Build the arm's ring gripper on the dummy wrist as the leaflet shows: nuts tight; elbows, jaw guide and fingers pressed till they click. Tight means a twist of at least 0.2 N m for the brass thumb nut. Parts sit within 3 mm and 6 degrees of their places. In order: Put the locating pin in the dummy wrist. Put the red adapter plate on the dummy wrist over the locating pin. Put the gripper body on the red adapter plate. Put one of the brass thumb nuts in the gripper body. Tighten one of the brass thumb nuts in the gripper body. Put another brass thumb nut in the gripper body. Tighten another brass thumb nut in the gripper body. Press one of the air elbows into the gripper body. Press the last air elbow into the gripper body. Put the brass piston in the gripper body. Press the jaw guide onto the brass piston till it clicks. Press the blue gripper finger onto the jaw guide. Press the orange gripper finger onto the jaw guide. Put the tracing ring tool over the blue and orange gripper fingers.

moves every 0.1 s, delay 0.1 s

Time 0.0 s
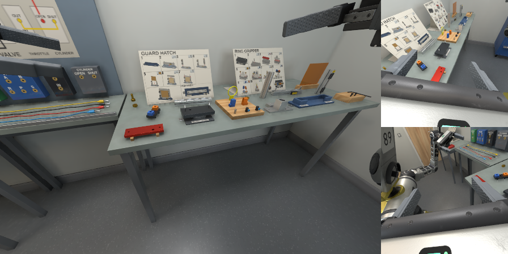C535 R537497298403523499499504600110e608554289 L437508321575528560553528420110e384558259 E490535

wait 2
R498498500501499502500e500500500
R496494500502497504500e501500499
R493491501502495507500e502499498
R491487502503494510500e502500497
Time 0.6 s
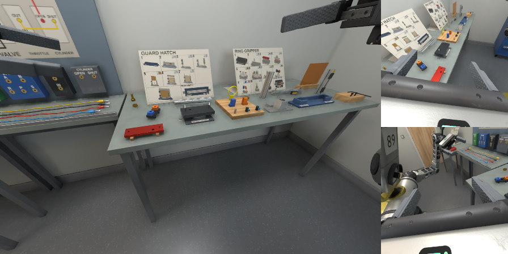C535 R536495298402519496496502600110e608554289 L437508321575528560553528420110e384558259 E490535

R490485504504494512500e503500496
R490481507505495515500e505500495
R490479513504497519500e504501495
R492477520503500521500e505501494
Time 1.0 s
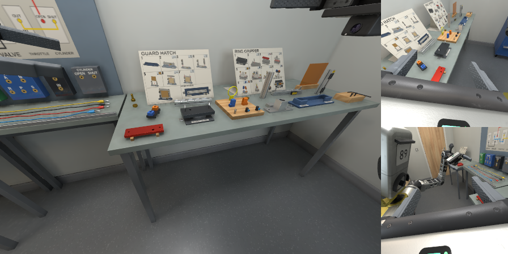C535 R531488301401500488488494599110e609553287 L437508321575528560553528420110e384557259 E490535

R495477528503504522500e506499493
R498480538502509523500e505501493
R501485548499514523500e505501492
R505493558497519520500e506500492
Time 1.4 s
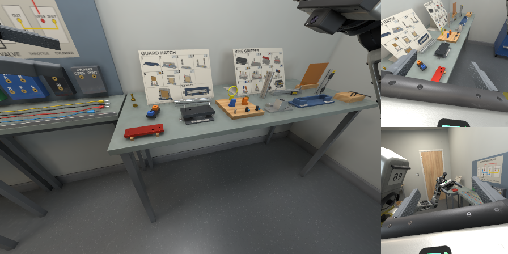C535 R529479315406467496500488599110e611553285 L437508321575528560553528420110e384558259 E490535

R510503566496524517500e506499492
R515515571494528513500e506501491
R520527573491532508500e506499491
R524539572490533502500e506498492
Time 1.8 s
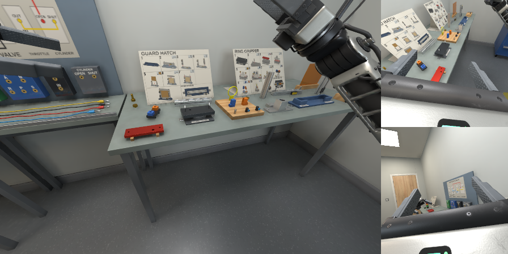C535 R536484348424448538544502590110e614554280 L437508321575528560554528420110e384558259 E490535

R527549567488533497500e506498492
R530557560487531494500e505498493
R531560550486529491500e505497493
R532561540486526488500e505497493
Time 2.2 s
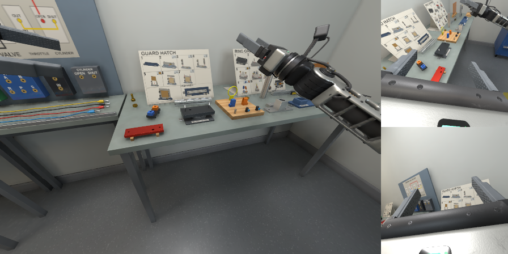C535 R547504372445461574577510563110e616553278 L437508321575528560553528420110e384558259 E490535

R530559530486521487500e504498494
R527552521487517488500e503497496
R522542514489514490500e503498496
R516531509492510492500
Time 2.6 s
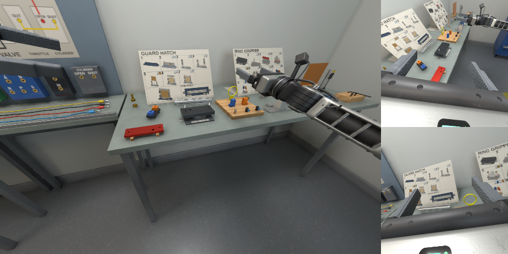C535 R559529384465486593593504535110e618553275 L437508321575528560553528420110e384558259 E490535

R510520505495506495500
R505509502497503498500
R502503500499501499500
hold
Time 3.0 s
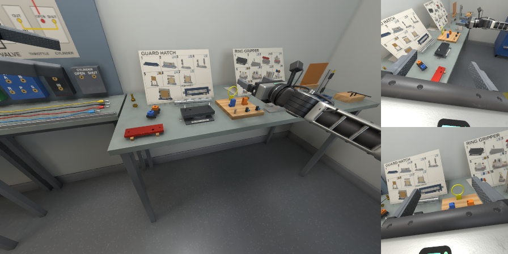C535 R563536386473495596596500527110e618552275 L437508321575528560553528420110e384558259 E490535

hold
R498501500498500500460
R493513503489503498460
R488526506478506495460
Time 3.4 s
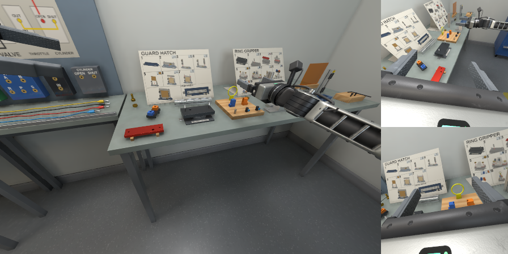C535 R562539387474502597597500526080e618550276 L437508321575528560553528420110e384558259 E490535

R485533507473504493460
R485536506472500493466
R486541505474497493500
R489541504478496494500
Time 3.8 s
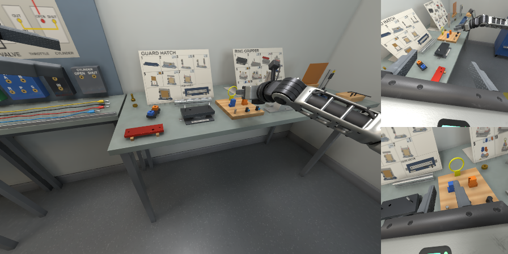C535 R556552389479537590597500523036e614547284 L437508321575528560554528420110e384558259 E490535

R494531502486497497500
R498517500
R500507500
hold
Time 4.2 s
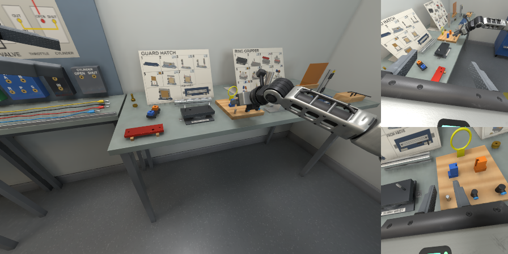C535 R554563390477553582596500527036e610547289 L437508321575528560554528420110e384558259 E490535

hold
R500500500
R500502500
R500508500
R500515500
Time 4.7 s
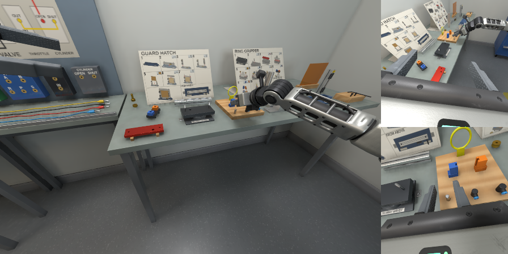C535 R554564390477553582596500526036e610547289 L437508321575528560554528420110e384558259 E490535

R500517500
R500516501
R499514501
R499512500
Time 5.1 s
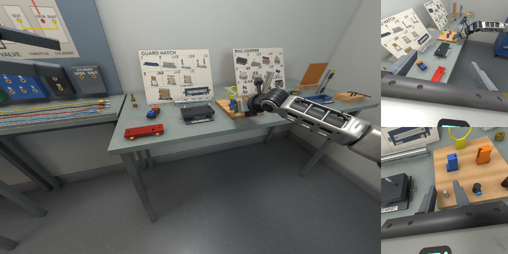C535 R554571391477553582596500526036e610549288 L437508321575528560553528420110e384558259 E490535

R500507500
hold
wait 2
R500500500500500500464
hold
